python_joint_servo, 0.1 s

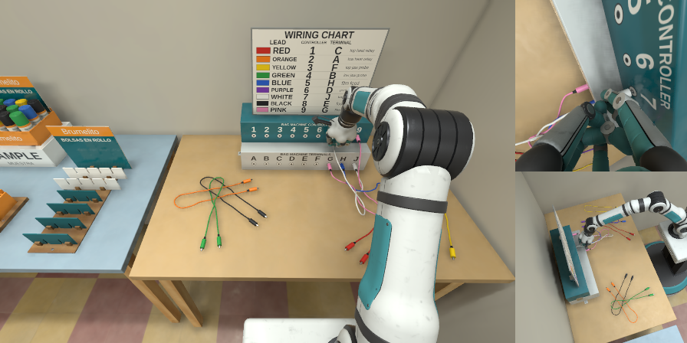R joints 10 34 80 4 47 60, 751 -109 973, 33 -1 -94, 28 -95 10, 16, tips 0 24 108, 12 -5 151, 8 13 151, 4 -8 126, 23 9 81. Torso joints 608. Base. Head 0 45. Camera 25 186 1557, 71 0 -71, 0 -100 0
arm.servo_j([0.176, 0.601, 1.397, 0.072, 0.813, 1.047])
arm.gripper.move(0.016)
arm.move_thumb(0.000, 0.024, 0.108)
arm.move_index(0.012, -0.005, 0.151)
arm.move_middle(0.008, 0.013, 0.151)
arm.move_ring(0.004, -0.008, 0.126)
arm.move_little(0.023, 0.009, 0.081)
torso.move(0.608)
base.move(0.000, 0.000, 0.000)
head.move(0.001, 0.785)

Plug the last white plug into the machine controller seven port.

arm.servo_j([0.176, 0.609, 1.379, 0.071, 0.825, 1.048])
arm.gripper.move(0.020)
arm.move_thumb(0.000, 0.028, 0.100)
arm.move_index(0.007, 0.002, 0.147)
arm.move_middle(0.007, 0.004, 0.148)
arm.move_ring(0.010, -0.014, 0.116)
arm.move_little(0.020, 0.007, 0.093)
